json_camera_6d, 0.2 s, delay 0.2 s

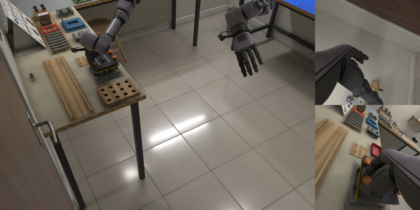R -348 -221 1526, 1 74 68, -21 -66 72, 17, tips 16 31 123, 22 61 125, 5 66 125, -12 42 57, -28 39 51. L 346 -135 1092, 41 90 17, 33 -32 89, 96, tips 15 12 123, 26 -105 124, 5 -106 125, -16 -106 122, -40 -102 103. Base. Camera 1778, -2 -73 -69
{"right": {"position": [-0.348, -0.221, 1.526], "rotation": [-0.977, 0.154, -0.149, -0.214, -0.660, 0.720], "gripper": 0.017, "thumb": [0.016, 0.031, 0.123], "index": [0.022, 0.061, 0.125], "middle": [0.005, 0.066, 0.125], "ring": [-0.012, 0.042, 0.057], "little": [-0.028, 0.039, 0.051]}, "left": {"position": [0.346, -0.135, 1.092], "rotation": [-0.853, 0.305, 0.423, 0.328, -0.317, 0.890], "gripper": 0.096, "thumb": [0.015, 0.012, 0.123], "index": [0.026, -0.105, 0.124], "middle": [0.005, -0.106, 0.125], "ring": [-0.016, -0.106, 0.122], "little": [-0.040, -0.102, 0.103]}, "base": [0.000, 0.000, 0.000]}

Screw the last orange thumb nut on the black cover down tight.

{"right": {"position": [-0.344, -0.221, 1.527], "rotation": [-1.000, 0.006, 0.026, 0.015, -0.684, 0.729], "gripper": 0.004, "thumb": [0.016, 0.038, 0.122], "index": [0.022, 0.059, 0.124], "middle": [0.005, 0.057, 0.122], "ring": [-0.012, 0.043, 0.056], "little": [-0.027, 0.040, 0.051]}, "left": {"position": [0.347, -0.135, 1.093], "rotation": [-0.853, 0.305, 0.424, 0.328, -0.318, 0.889], "gripper": 0.096, "thumb": [0.015, 0.012, 0.123], "index": [0.026, -0.105, 0.124], "middle": [0.005, -0.106, 0.125], "ring": [-0.016, -0.106, 0.122], "little": [-0.040, -0.102, 0.103]}, "base": [0.000, 0.000, 0.000]}
